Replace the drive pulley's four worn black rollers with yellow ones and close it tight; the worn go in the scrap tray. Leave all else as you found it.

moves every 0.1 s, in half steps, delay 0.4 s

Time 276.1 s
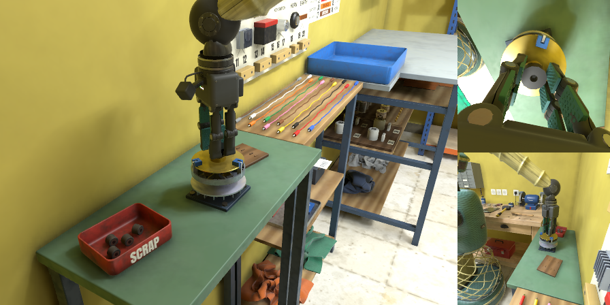C527 R491586418500600500455500590045e593466395

R500498500
R502480499
R503458498500498500500
R508434494500488500500
R514418489500474500500e550480512
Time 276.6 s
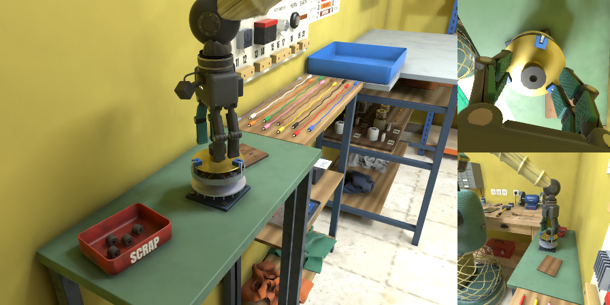C527 R491586418500600500457500590070e592466395

R525416480500454500500e564480526
R534424476500442500500e569482532
R531440478500448500500e556488529
R520458484500462500500e537494522
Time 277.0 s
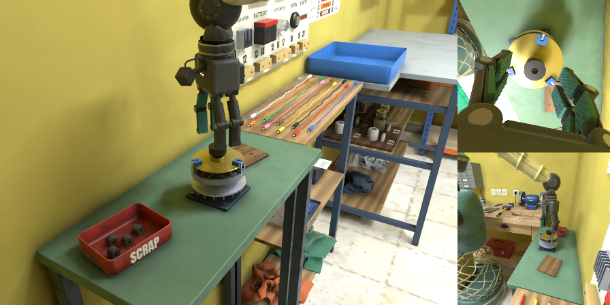C527 R492578418500600500453500589070e597464394

R508480491500480497500e516498513
Re501500504
hold
hold
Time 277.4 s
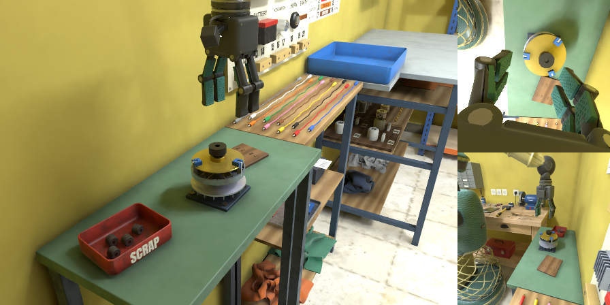C527 R499560413499600500422499563070e612460400

hold
hold
hold
hold
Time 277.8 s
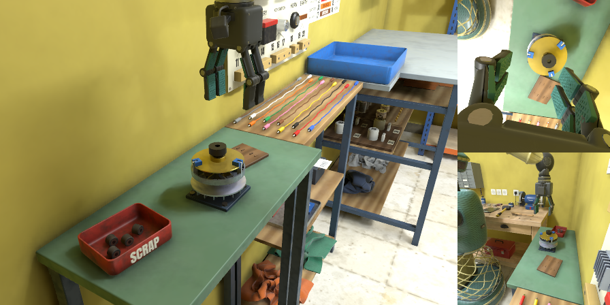C527 R499559412500600501419500558070e613460401

hold
hold
hold
hold
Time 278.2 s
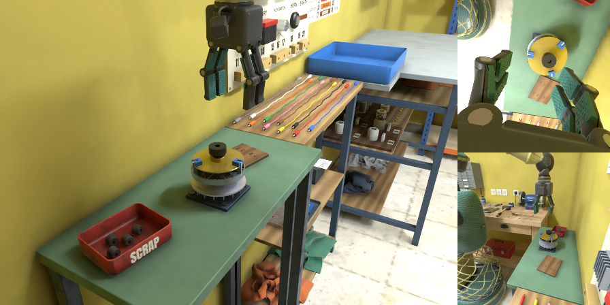C527 R499559412500600500419500559070e612460401

hold
hold
hold
hold
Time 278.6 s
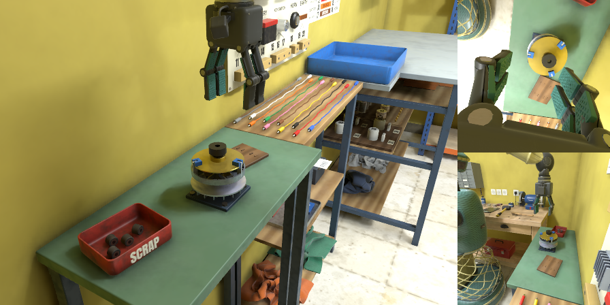C527 R500559412500600500419500559070e612460401

done
